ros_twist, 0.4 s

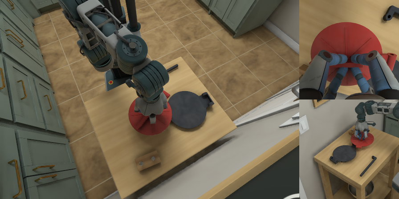R 557 138 98, 0 -1 -100, 10 99 -1, 18, tips 0 -19 156, 19 0 157, 0 18 156, -18 0 156. Camera 733 103 662, -37 6 -93, 22 98 -2

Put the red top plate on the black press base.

twist: {linear: {x: 0.007, y: 0.205, z: -0.009}, angular: {x: 0.01, y: -0.01, z: -0.58}}
gripper: {position: 0.003}
thumb: {thumb_x: 0.000, thumb_y: 0.000, thumb_z: 0.000}
index: {index_x: 0.000, index_y: 0.000, index_z: 0.000}
middle: {middle_x: 0.000, middle_y: 0.000, middle_z: 0.000}
ring: {ring_x: 0.000, ring_y: 0.000, ring_z: 0.000}
